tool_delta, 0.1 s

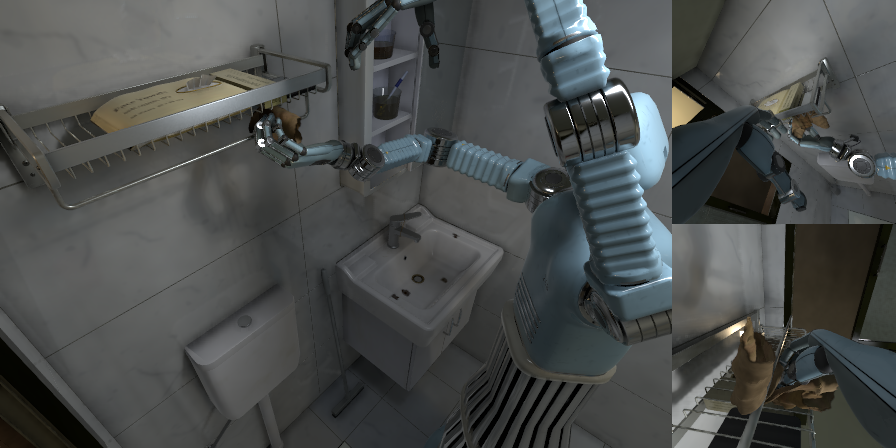R -150 299 748, -50 -79 37, -66 7 -75, 0, tips 16 80 126, 26 98 128, 7 96 129, -11 93 123, -28 96 107. L 95 166 680, 0 100 0, 99 0 -13, 108, tips 16 -23 126, 25 -155 127, 7 -155 127, -11 -156 122, -28 -156 103. Camera 1933, -2 60 80, 100 3 0

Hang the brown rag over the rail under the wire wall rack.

R500500495500500500537t500480502i499519499m500519499r500523500l499520501 L500500500
